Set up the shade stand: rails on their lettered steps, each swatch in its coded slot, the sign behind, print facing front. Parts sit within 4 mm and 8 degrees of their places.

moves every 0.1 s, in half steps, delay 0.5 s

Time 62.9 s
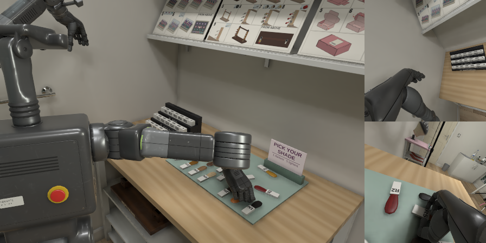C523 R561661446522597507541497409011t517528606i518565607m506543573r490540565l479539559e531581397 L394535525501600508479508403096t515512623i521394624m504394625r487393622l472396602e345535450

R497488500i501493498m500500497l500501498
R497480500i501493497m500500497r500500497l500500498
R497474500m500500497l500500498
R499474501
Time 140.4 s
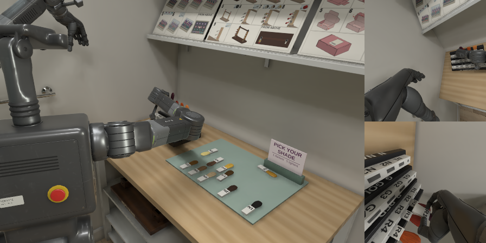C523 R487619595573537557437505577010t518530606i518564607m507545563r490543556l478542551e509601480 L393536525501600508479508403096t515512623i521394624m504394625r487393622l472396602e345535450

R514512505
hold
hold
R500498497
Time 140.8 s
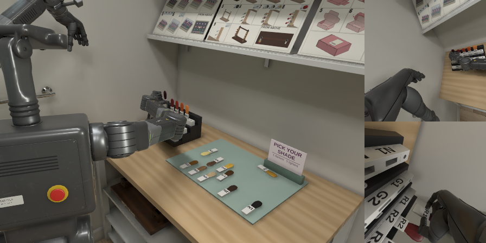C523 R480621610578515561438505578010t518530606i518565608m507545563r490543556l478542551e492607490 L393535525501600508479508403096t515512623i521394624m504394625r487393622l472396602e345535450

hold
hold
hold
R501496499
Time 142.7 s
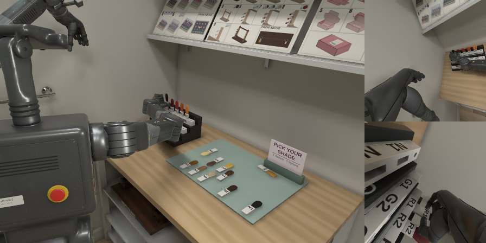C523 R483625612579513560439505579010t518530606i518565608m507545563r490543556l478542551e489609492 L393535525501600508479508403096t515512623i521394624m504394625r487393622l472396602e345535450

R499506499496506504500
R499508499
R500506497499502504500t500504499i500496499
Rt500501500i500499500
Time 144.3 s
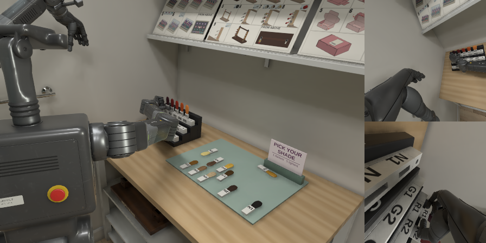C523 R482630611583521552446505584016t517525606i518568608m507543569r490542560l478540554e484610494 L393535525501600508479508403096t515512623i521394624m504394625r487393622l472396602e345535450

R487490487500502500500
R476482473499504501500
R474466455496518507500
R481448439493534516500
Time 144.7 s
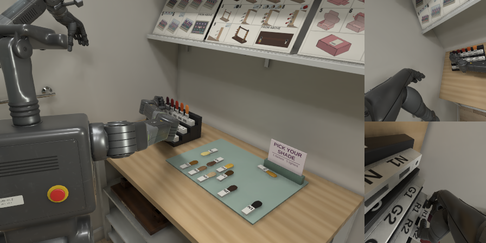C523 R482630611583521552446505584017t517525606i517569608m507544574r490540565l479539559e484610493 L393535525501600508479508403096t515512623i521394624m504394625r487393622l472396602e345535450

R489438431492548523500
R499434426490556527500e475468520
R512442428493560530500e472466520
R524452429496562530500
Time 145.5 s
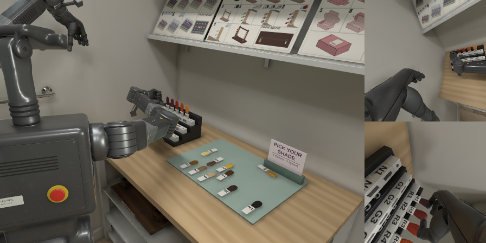C523 R479618594590538521476504597017t517525606i517569608m507544574r490540566l478539559e483607495 L393536525501600508479508403096t515512623i521394624m504394625r487393622l472396602e345535450

R546484439512562528500
R549488441513560527500
R540490453512548520500
R524492470509532511500e514482497
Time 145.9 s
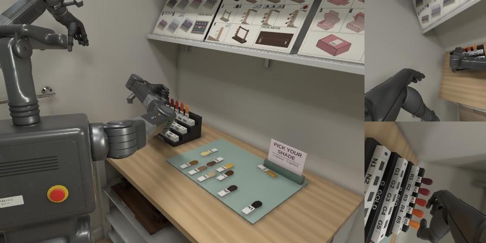C523 R486613579581556485516504599017t517525606i517569608m507544574r490540566l478539559e480602497 L393535525501600508479508403096t515512623i521394624m504394625r487393622l472396602e345535450

R511492480507520507500e528454494
R512494481506520506500e538434487
R518496479507520507500e535438487
R518498479507520507500e525456488
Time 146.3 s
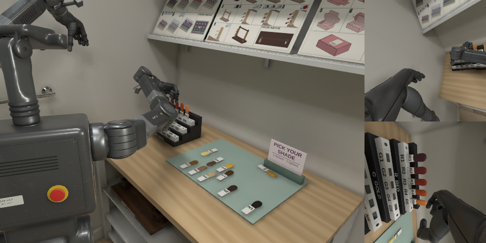C523 R494611567558572461554503584017t517525606i517569608m507544574r490540566l478539559e481600497 L393535525501600508479508403096t515512623i521394624m504394625r487393622l472396602e345535450

R518496476509522508500e525460486
R529496464514536511500e535446475
R543496450521550515500e546438467
R552500441527558515500e553446460
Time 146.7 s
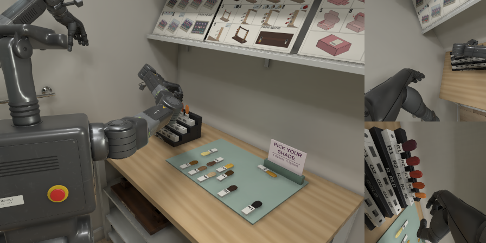C523 R497611563547576456566502575017t517525606i517569608m507544574r490540566l478539559e487592495 L393535525501600508479508403096t515512623i521394624m504394625r487393622l472396602e345535450

R553506440528560514500e553458457
R552510441527560510500e547470457 Le504500501
R550512446530560507500e546478456
R550520446528560502500e545492457
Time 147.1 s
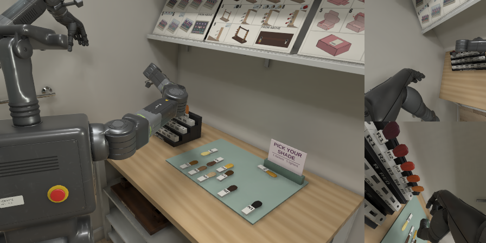C523 R502611558533583454580501560017t517525606i517569608m507544574r490540566l478539559e493582492 L393536525501600508479508403096t515512623i521394624m504394625r487393622l472396602e345536450

R550526448530560501500e546506456
R549534450528560497500e543516456
R549542455530560493500e538522461
R545550463527560490500
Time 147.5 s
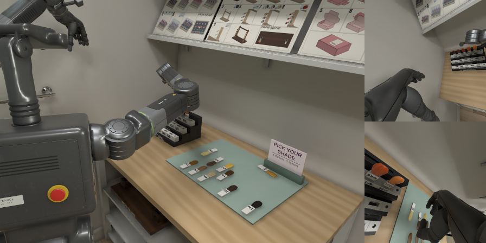C523 R512613547508593463597501524017t517525606i517569608m507544574r490540566l478539559e504573483 L394535525501600508479508403096t515512623i521394624m504394625r487393622l472396602e345535450

R545560468528560488500
R541568475527560484500
R539574480524558481500
R538578481521558481500
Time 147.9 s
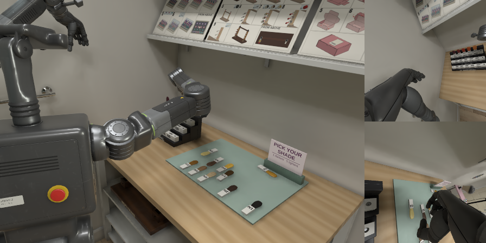C523 R522620538497598482599500483017t517525606i517569608m507544574r490540566l478539559e514573474 L393535525501600508479508403096t515512623i521394624m504394625r487393622l472396602e345535450

R537578483518552481500
R531570485514544483500
R522562488511534486500e488514519
R511544494507520490500
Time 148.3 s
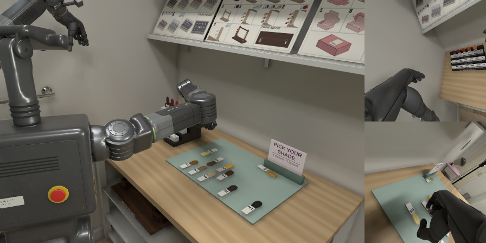C523 R531633533503600501583498444017t517525606i517569608m507544574r490540566l478539559e519579469 L393535525501600508479508403096t515512623i521394624m504394625r487393622l472396602e345536450

R504528496504510496500
R499514496
hold
hold
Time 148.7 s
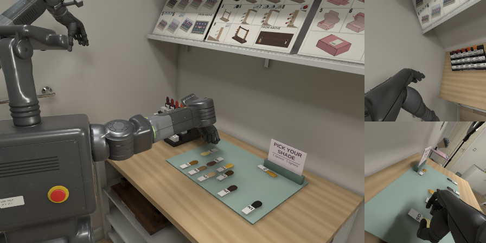C523 R539649531517598509559497420017t517525606i517569608m507544574r490540566l478539559e518584471 L393535525501600508479508403096t515512623i521394624m504394625r487393622l472396602e345536450

hold
R499508499
R497520497
R497524497
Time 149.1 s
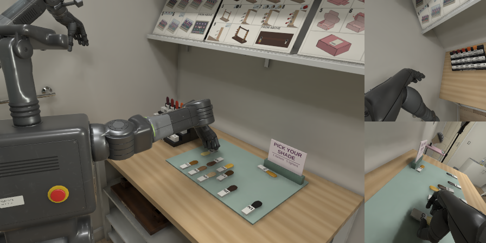C523 R540655530521597510554498416017t517525606i517569608m507544574r490540566l478539559e517586473 L393535525501600508479508403096t515512623i521394624m504394625r487393622l472396602e345536450

R497518497
R497512497
R499508496
hold
hold
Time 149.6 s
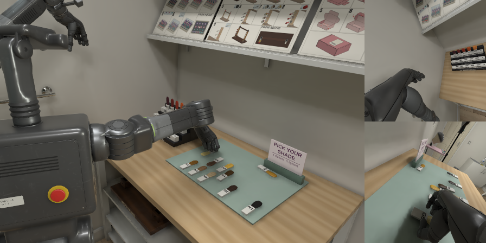C523 R540657530521597510554498416017t517525606i517569608m507544574r490540566l478539559e516586473 L393535525501600508479508403096t515512623i521394624m504394625r487393622l472396602e345536450

R499496499
Rt501505500i501495500
hold
Ri500495500
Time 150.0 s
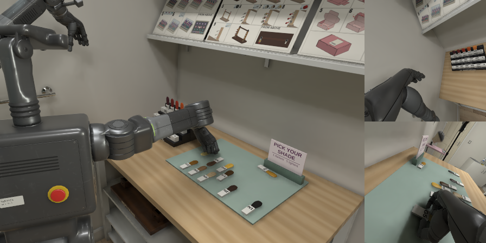C523 R540660530521597510554498416017t517525606i517569608m507544574r490540566l478539559e516587474 L393535525501600508479508403096t515512623i521394624m504394625r487393622l472396602e345536450

Rt500502500i500495500
Rt499499499i500498499
Rt500501498i501496497m500500498r500500498l501501498
Rt500505497i501494496m500500497r500500497
Ri501495498m500500497r500500497l501500497
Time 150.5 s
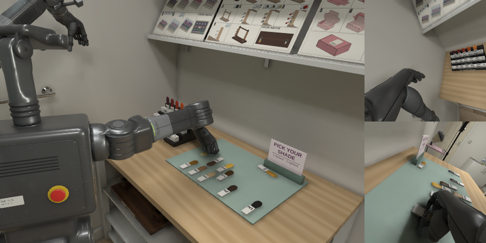C523 R540661530520597510554498416012t518528606i518566608m507544574r490540566l478539559e516588474 L393535525501600508479508403096t515512623i521394624m504394625r487393622l472396602e345536450

R499494499t500507498i501493498m500500497r500500497l500500498
R499490499m500500497r500500497l500500498
R499482499m500500497r500500497l500500498
R499476496m500500497r500500497l501501498
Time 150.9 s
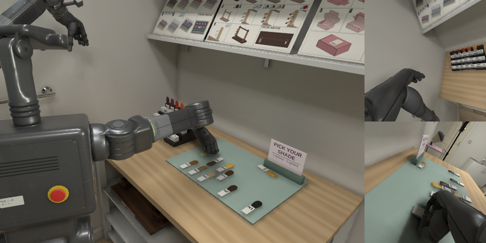C523 R540661530520597510554498416011t518528606i518563607m507544573r490540565l479539558e516587474 L393535525501600508479508403096t515512623i521394624m504394625r487393622l472396602e345536450

R499474496
R499474496m500500497r500501497l500501498
R499478499
Rm500500497l500500498
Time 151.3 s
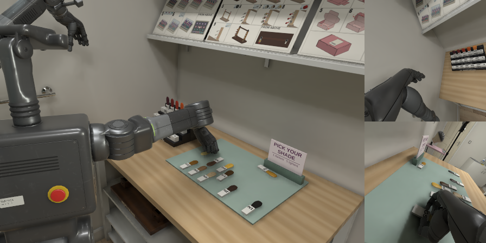C523 R540660531520597510554498416010t518529607i518564608m507544569r490540561l479540556e516587474 L393535525501600508479508403096t515512623i521394624m504394625r487393622l472396602e345536450

R499494499
Rm500501498r499501499l500501499
hold
R499494499499500501500
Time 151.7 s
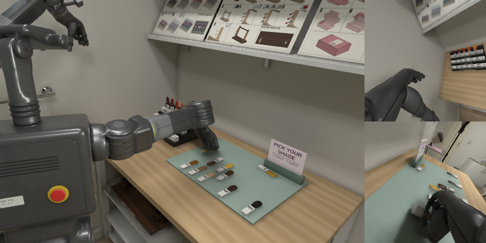C523 R540655530520597510554498416010t518529607i518564608m507544565r490541558l479541553e517586473 L393535525501600508479508403096t515512623i521394624m504394625r487393622l472396602e345536450

R497482500497494503500r500502499
R496468501496486504500
R494456503493474510500
R490452507487462516500
R489450511483450517500e507480490
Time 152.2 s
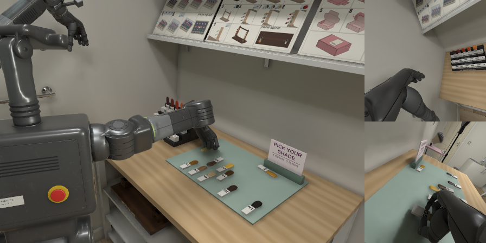C523 R540655530520597510554498416010t518529607i518564608m507545562r490542556l478542551e517586472 L393535525501600508479508403096t515512623i521394624m504394625r487393622l472396602e345536450

R487448513479442519500
R486450514476440516500
R485454513475442514500
R482458516473440510500
